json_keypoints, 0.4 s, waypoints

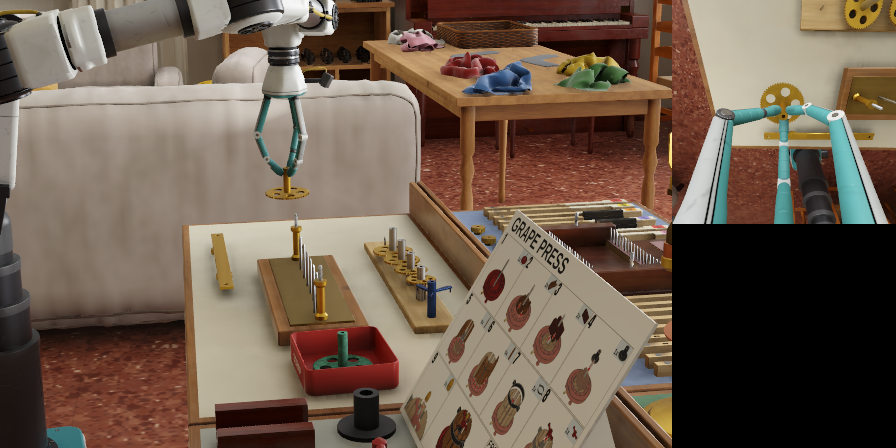R 570 91 157, 0 0 -100, -60 -80 0, 9, tips 0 -11 199, 8 5 200, -10 6 199. Camera 84 -1964 616, 26 93 -26, 96 -28 -2
{"arm": {"points": [569.9, 91.0, 277.4, 579.0, 102.8, 157.5, 561.6, 79.8, 157.4], "thumb": [0.0, -11.3, 198.8], "index": [8.1, 4.8, 199.5], "middle": [-10.2, 5.8, 199.0]}}

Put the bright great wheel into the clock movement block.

{"arm": {"points": [548.4, -59.6, 304.1, 554.4, -51.6, 184.1, 542.3, -67.6, 184.1], "thumb": [0.0, -3.4, 196.0], "index": [-1.2, -1.9, 195.5], "middle": [0.4, 0.6, 194.6]}}
